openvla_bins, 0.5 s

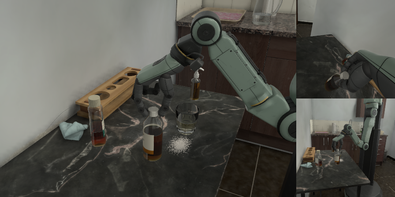R 13 32 743, 0 88 47, -98 -10 19, 25, tips 20 32 149, 30 76 150, 8 76 150, -13 48 80. Base. Camera 548, 0 -88 -47

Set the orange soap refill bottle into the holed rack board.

128 126 127 128 128 128 13 129 141 125 127 121 126 128 124 126 128 128 124 128 128 128
